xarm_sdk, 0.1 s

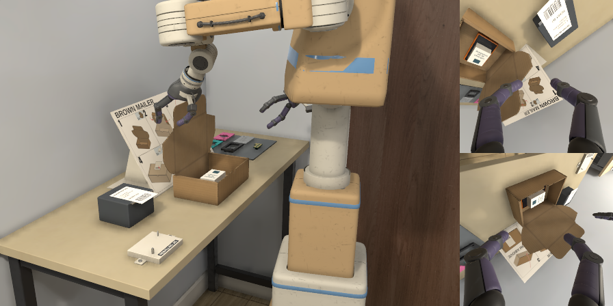R 222 -324 210, 70 44 -56, 10 72 68, 96, tips 0 -56 146, 0 56 147. L 448 5 276, 51 -26 -82, 73 64 25, 48, tips 0 32 146, 0 -32 147. Base. Camera -43 1309 666, 22 -92 -33, -97 -23 0
right.set_servo_cartesian([222.4, -324.5, 210.4, 129.5, 27.7, 143.0])
right.set_gripper_position(644)
right.move_thumb(0.0, -56.3, 146.0)
right.move_index(0.0, 55.9, 147.0)
left.set_servo_cartesian([447.6, 5.3, 276.3, 163.1, 31.0, 122.6])
left.set_gripper_position(320)
left.move_thumb(0.0, 32.4, 146.3)
left.move_index(0.0, -31.7, 146.5)
base.move(0.0, 0.0, 0.0)

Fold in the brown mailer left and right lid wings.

right.set_servo_cartesian([222.1, -324.4, 210.4, 129.5, 27.7, 143.1])
right.move_thumb(0.0, -56.5, 146.0)
right.move_index(0.0, 56.1, 146.8)
left.set_servo_cartesian([447.2, 5.5, 276.5, 163.2, 31.1, 122.6])
left.set_gripper_position(321)
left.move_thumb(0.0, 33.0, 146.0)
left.move_index(0.0, -32.0, 146.8)
base.move(-11.0, -18.6, -3.0)
